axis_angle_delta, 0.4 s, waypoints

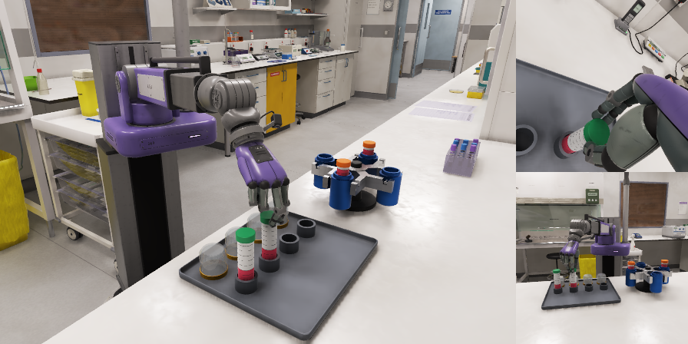R 778 -16 121, 0 0 -100, 100 -6 0, 29, tips 15 23 122, 24 67 123, 6 69 123, -9 31 79, -18 32 70. Base. Camera 1284 -375 454, -78 51 -37, 55 84 0

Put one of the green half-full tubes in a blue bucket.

position: 0.0 0.0 3.0; rotation: 0.60 -0.79 -0.14 0.2; gripper: 1.3; thumb: 0.1 1.3 -0.4; index: -0.1 -0.7 -0.1; middle: 0.0 -0.6 -0.2; ring: 0.0 -0.2 -0.6; little: 0.2 -0.1 -0.6
base: 0.0 0.0 0.0
